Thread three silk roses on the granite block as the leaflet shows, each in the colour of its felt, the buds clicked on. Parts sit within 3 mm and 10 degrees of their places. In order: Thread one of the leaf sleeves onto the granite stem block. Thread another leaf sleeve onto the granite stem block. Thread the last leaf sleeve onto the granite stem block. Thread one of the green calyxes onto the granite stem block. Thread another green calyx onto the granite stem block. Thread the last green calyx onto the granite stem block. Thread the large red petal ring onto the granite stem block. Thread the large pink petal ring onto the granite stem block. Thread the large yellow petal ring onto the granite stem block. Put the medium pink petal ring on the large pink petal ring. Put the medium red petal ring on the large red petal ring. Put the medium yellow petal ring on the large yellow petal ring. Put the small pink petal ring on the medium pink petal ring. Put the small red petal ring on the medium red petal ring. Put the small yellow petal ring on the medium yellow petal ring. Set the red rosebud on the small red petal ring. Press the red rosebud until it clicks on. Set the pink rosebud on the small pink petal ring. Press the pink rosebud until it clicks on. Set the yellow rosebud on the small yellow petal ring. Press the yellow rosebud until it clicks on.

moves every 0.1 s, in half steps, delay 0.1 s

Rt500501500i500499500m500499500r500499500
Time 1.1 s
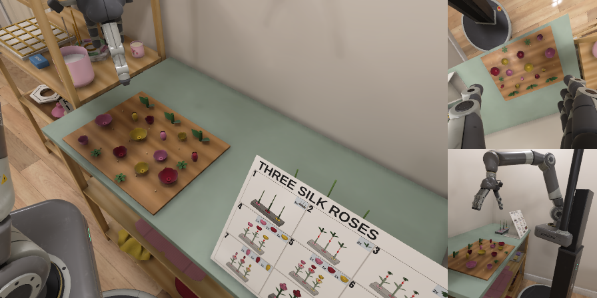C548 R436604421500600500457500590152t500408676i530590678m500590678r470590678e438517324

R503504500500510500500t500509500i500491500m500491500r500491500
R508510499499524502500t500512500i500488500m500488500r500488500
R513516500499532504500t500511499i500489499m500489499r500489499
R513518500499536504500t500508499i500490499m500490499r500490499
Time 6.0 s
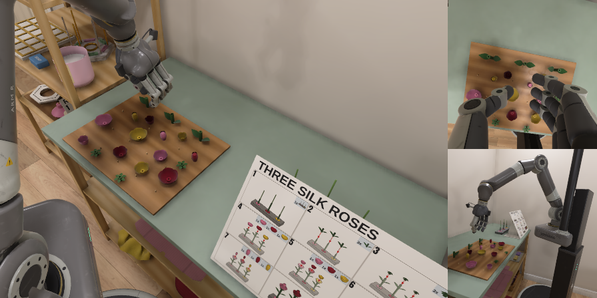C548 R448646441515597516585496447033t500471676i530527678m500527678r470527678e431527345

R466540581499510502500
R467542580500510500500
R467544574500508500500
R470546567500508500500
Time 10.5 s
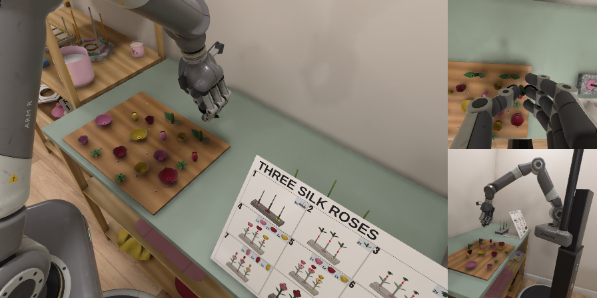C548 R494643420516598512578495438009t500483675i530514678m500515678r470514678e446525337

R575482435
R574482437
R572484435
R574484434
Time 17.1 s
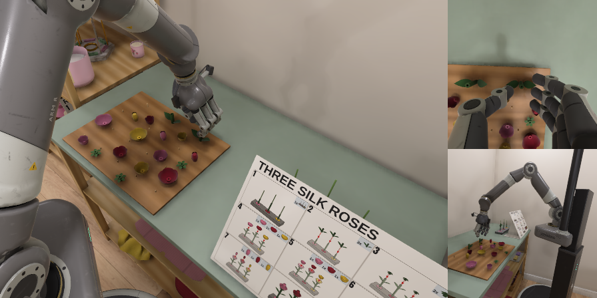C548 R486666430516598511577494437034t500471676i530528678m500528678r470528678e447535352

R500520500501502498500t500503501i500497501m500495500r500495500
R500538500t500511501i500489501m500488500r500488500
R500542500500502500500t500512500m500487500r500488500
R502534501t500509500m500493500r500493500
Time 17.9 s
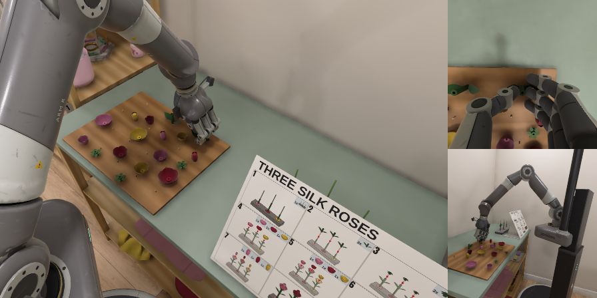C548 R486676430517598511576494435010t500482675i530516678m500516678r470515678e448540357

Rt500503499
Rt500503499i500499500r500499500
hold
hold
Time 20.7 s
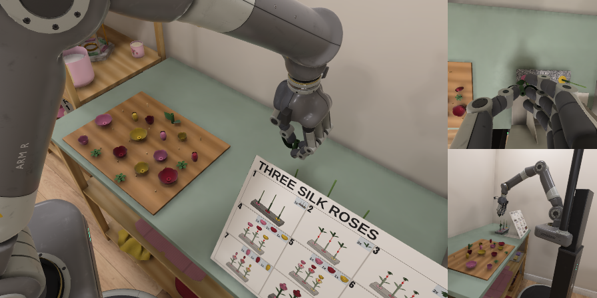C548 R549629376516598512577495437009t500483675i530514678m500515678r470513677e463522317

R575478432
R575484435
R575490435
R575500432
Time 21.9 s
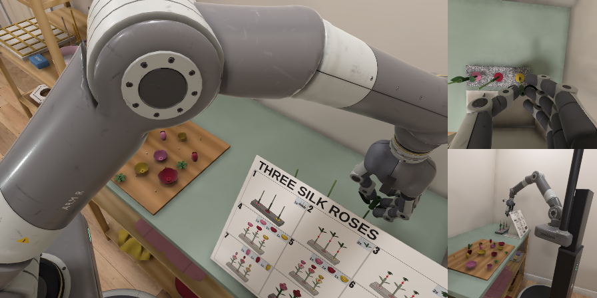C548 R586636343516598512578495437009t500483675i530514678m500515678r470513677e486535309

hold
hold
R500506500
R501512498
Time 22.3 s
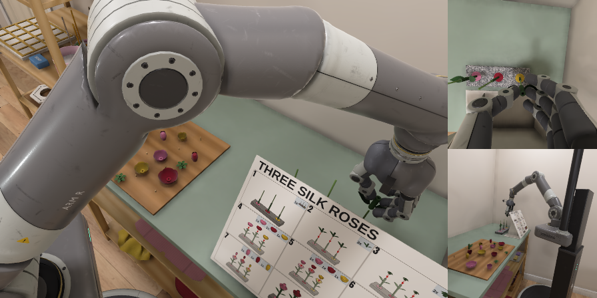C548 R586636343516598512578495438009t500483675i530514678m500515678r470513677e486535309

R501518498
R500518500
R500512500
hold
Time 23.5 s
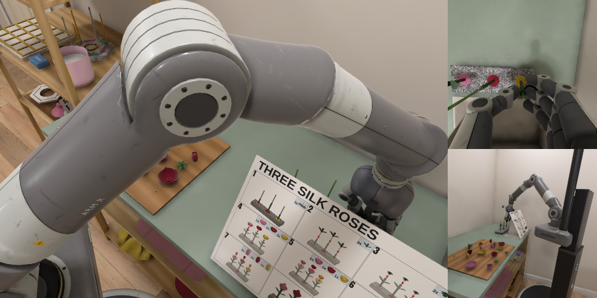C548 R586656343516598512578495438009t500483675i530514678m500516678r470513677e491540310

R500518500
R498504499
hold
hold
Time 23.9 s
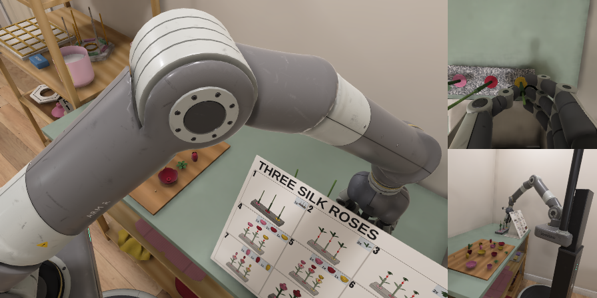C548 R586659343516598512578495438008t500483675i530514678m500515678r470513677e493542310

Rt500502500m500497499
R500498500t500501500m500499500
R500496500t500499500i500501500m500501500r500501500
R500494500t500498500i500503500m500502500r500503500
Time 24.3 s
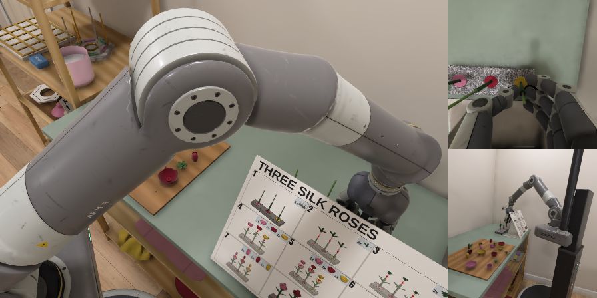C548 R586659343516598512578495438009t500483676i530514678m500516678r470513677e493542310

R500484500t500496500i500504500m500503500r500504500
R500468500t500495500i500505500m500505500r500505500
R500448500t500490500i500511500m500510500r500511500
R500432500t500491500r500511500
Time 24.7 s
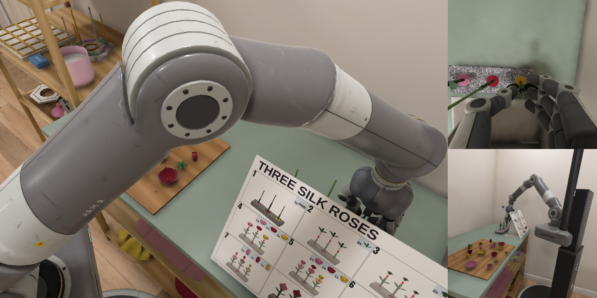C548 R586654343516598512578495438017t500479676i530518678m500520678r470517677e492541310

R500416500t500493500
R497406503t500496500
R483414514
R464428530
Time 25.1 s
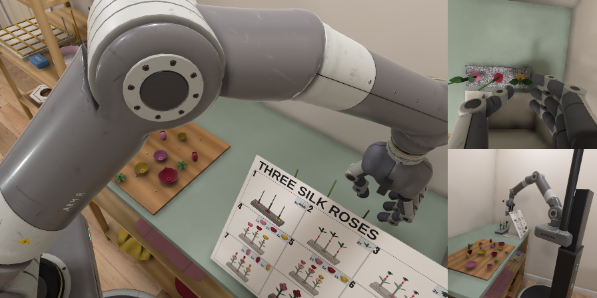C548 R585635344517598512578494438032t500471676i530527678m500527678r470527677e486535309

R443452549
R430474562
R425492568
R422500568499502502500
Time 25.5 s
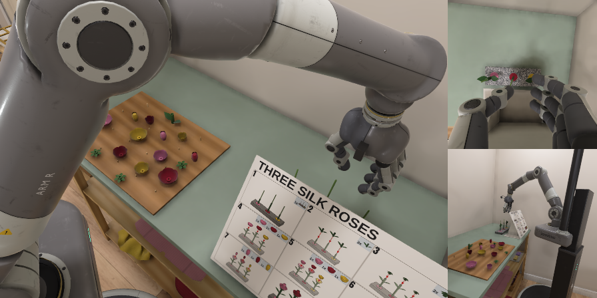C548 R572626355517598512578494438033t500471676i530527678m500527678r470527677e475527311

R422506568
R422510568
R422514568
R422516568
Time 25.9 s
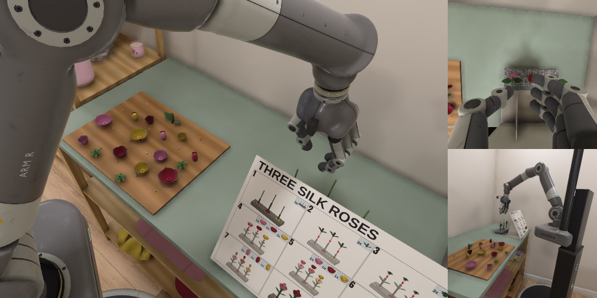C548 R555628370516598511578494437033t500471676i530527678m500527678r470527677e466523315

R422518568
R424518566
R425522565
R425522565
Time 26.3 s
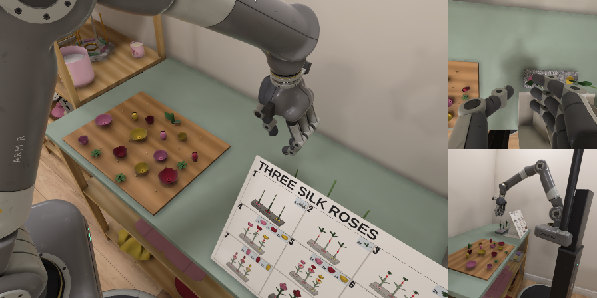C548 R537632385516598511578494437033t500471676i530527678m500527678r470527677e459521319

R424524566500502500500
R424524566
R425526565
R425526565
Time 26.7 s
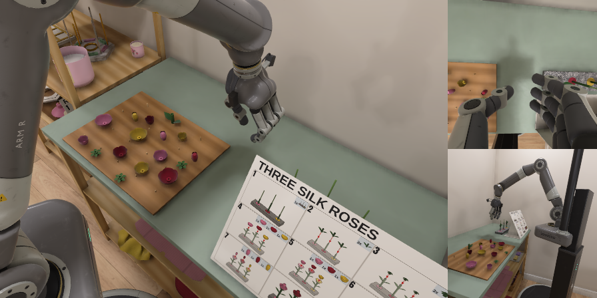C548 R520637400517598511577494437033t500471676i530527678m500527678r470527677e454521325

R425526565
R425526565
R425528565e489514535
R426528566
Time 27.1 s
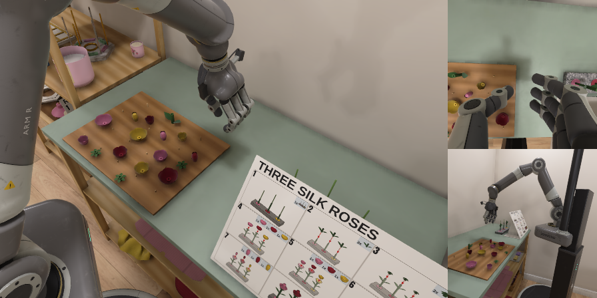C548 R503643414517598511577494437033t500471676i530527678m500527678r470527677e450524333

R425530565
R425530565
R426532563
R426534563502502501500
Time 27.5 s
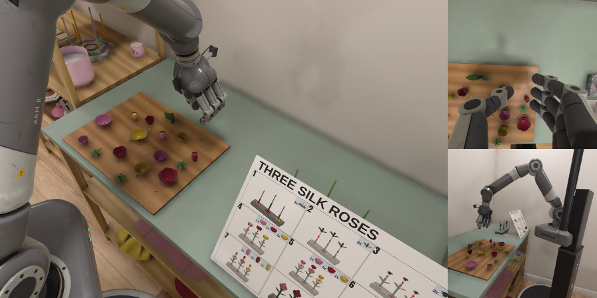C548 R486650429517598511577494437033t500471676i530527678m500527678r470527677e446528342

R426536563
R429536563
R432536560
R437538554
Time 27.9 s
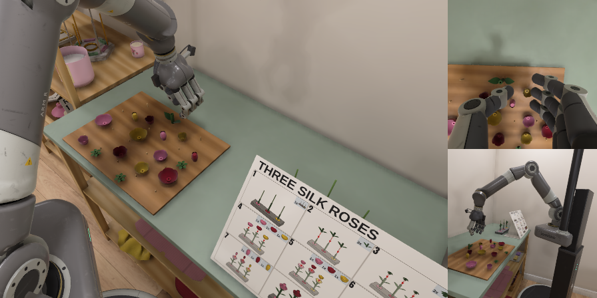C548 R470658443516598510576494436033t500471676i530527678m500527678r470527677e440535354

R453536541
R471532525
R488518511
hold
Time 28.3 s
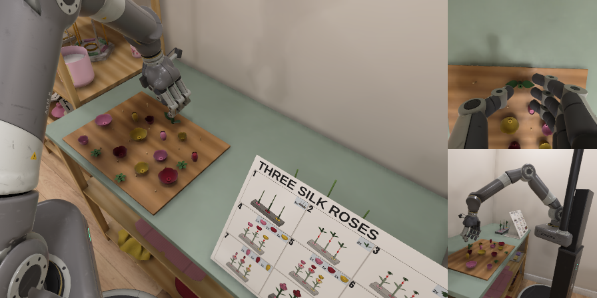C548 R461666451516598511577494436033t500471676i530527678m500527678r470527677e436543362

R500498500
hold
R500502500t500504500i500497500m500495499r500497500
R500518500t500512500i500489500m500487499r500489500
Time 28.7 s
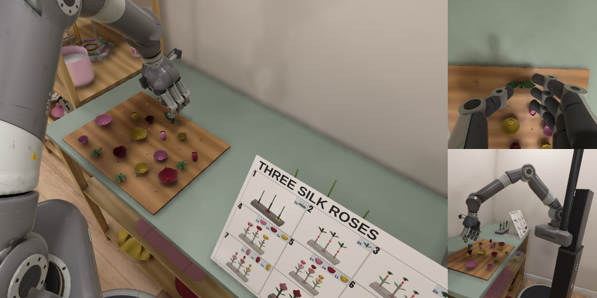C548 R461666451516598511577495436033t500471676i530527678m500527678r470527677e436543362

R500536500500502500500m500488500
R500542500t500511500i500489500m500490500r500489500
R500536500t500505500i500495500r500496500
R501524498t500504500i500496500r500496500
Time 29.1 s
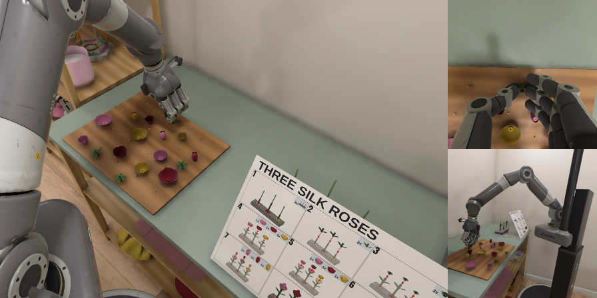C548 R461673451516598511576495435009t500482676i530515678m500515678r470516678e436546365

R501516498t500502499i500500499r500501500
R500510500t500504499i500499500m500497499r500499500
Rt500503499
hold
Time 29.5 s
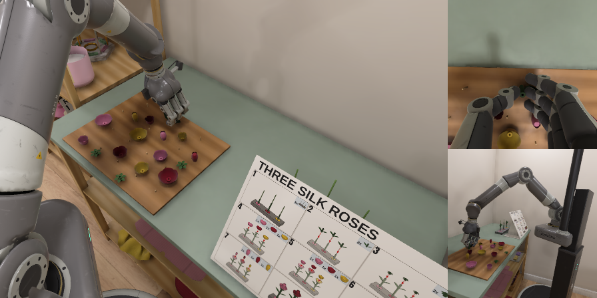C548 R461676451516598511576495435007t500484676i530514677m500515678r470515678e436548366

hold
hold
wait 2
R498488499
R498476499
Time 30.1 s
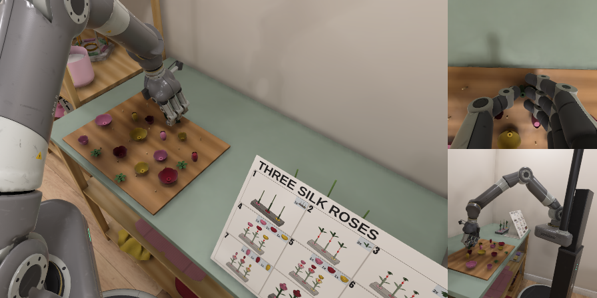C548 R461676451516598511576495435007t500484676i530513678m500515678r470514678e436548366

R501462498e504482485
R505452497e505478481
R523444482e510468469
R538442464e516458459
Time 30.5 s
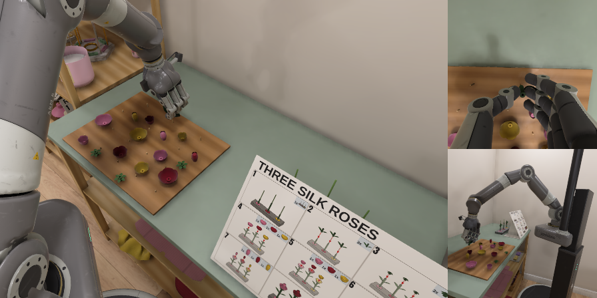C548 R461667450516598511576495435007t500484676i530513678m500515678r470514678e436544363

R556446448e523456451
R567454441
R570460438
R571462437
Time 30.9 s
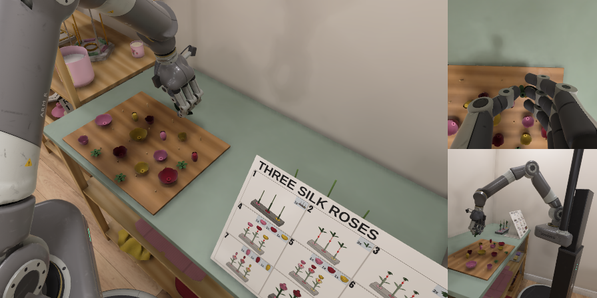C548 R474656439516598511576495435007t500484676i530513678m500515678r470514678e441535353

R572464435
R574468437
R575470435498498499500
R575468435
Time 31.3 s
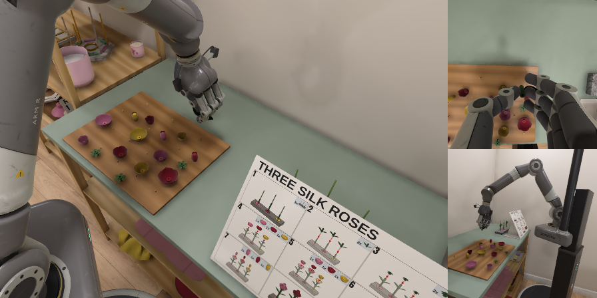C548 R491648425516598511576495436006t500484676i530513678m500514678r470514678e446528342

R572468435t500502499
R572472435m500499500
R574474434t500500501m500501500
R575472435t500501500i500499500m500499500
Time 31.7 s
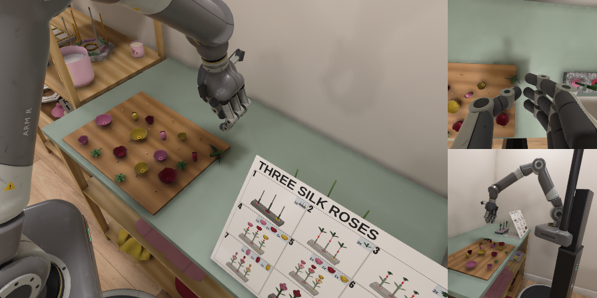C548 R507642410517598511577494436002t500486675i530513678m500512677r470514678e450523332

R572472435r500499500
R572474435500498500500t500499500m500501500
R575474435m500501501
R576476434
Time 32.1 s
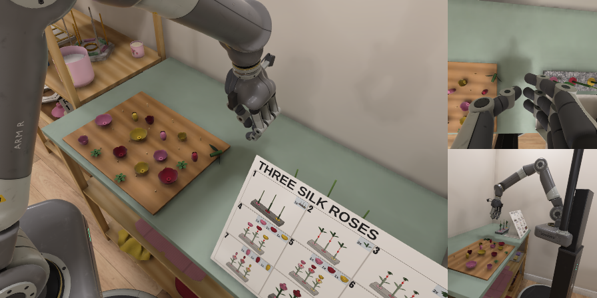C548 R524636396516598512577495437002t500486675i530512678m500512677r470514678e454521324

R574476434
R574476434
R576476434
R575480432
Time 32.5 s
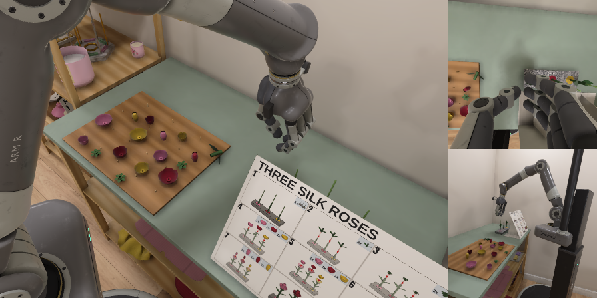C548 R541630381516598512577494437004t500485675i530512678m500513678r470513678e458521319

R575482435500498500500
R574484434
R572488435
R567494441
